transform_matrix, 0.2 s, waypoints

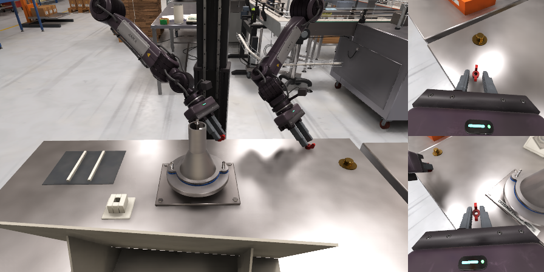R 367 83 842, 35 64 -68, 87 -49 0, 17. L 300 372 807, 39 63 -67, 85 -53 0, 30. Base. Camera 1079 142 1296, -83 -13 -54, -15 99 0
right matrix: 0.334 0.873 0.354 0.367 0.596 -0.487 0.638 0.083 0.730 -0.002 -0.683 0.842; gripper: 0.017
left matrix: 0.355 0.851 0.387 0.300 0.569 -0.525 0.633 0.372 0.742 -0.005 -0.671 0.807; gripper: 0.030
base: 0.000 0.000 0.000

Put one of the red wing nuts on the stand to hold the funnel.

right matrix: 0.332 0.874 0.354 0.367 0.595 -0.486 0.641 0.082 0.732 -0.002 -0.681 0.855; gripper: 0.000
left matrix: 0.357 0.850 0.387 0.304 0.570 -0.527 0.631 0.379 0.740 -0.004 -0.673 0.800
base: -0.001 0.001 0.000
